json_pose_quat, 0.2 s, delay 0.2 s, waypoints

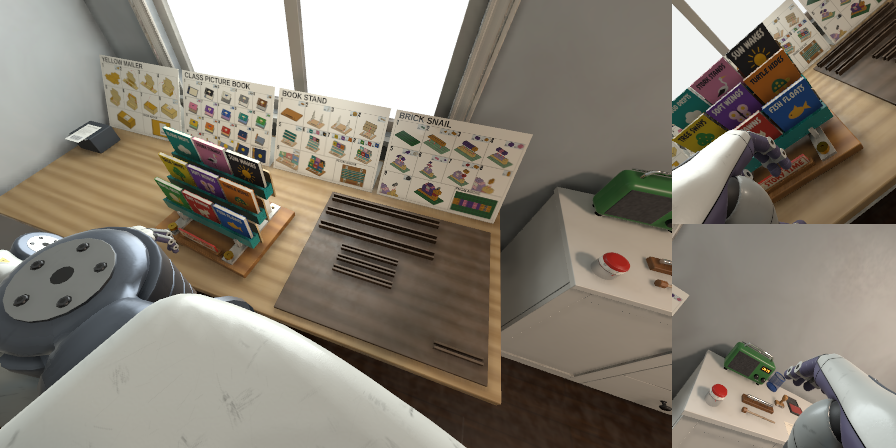R 501 -406 379, 53 0 -85, 85 0 53, 96, tips 15 -12 123, 21 106 124, 4 106 125, -13 107 122, -28 104 102. L 128 584 180, 12 0 -99, -98 -18 -12, 55, tips 15 -11 124, 24 -81 126, 6 -82 125, -10 -40 66, -21 -39 60. Base. Head 37 52. Camera 110 44 757, 49 36 -79, 60 -80 0
{"right": {"position": [0.501, -0.406, 0.379], "rotation": [0.196, 0.679, 0.680, 0.194], "gripper": 0.096, "thumb": [0.015, -0.012, 0.123], "index": [0.021, 0.106, 0.124], "middle": [0.004, 0.106, 0.125], "ring": [-0.013, 0.107, 0.122], "little": [-0.028, 0.104, 0.102]}, "left": {"position": [0.128, 0.584, 0.180], "rotation": [0.038, -0.767, 0.638, -0.046], "gripper": 0.055, "thumb": [0.015, -0.011, 0.124], "index": [0.024, -0.081, 0.126], "middle": [0.006, -0.082, 0.125], "ring": [-0.010, -0.040, 0.066], "little": [-0.021, -0.039, 0.060]}, "base": [0.000, 0.000, 0.000], "head": [0.638, 0.914]}

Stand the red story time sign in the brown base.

{"right": {"position": [0.501, -0.405, 0.380], "rotation": [0.203, 0.677, 0.680, 0.196]}, "left": {"position": [0.109, 0.569, 0.167], "rotation": [0.036, -0.767, 0.639, -0.047], "index": [0.023, -0.081, 0.126], "ring": [-0.010, -0.040, 0.065], "little": [-0.021, -0.039, 0.059]}, "base": [0.000, 0.000, -0.001], "head": [0.629, 0.912]}
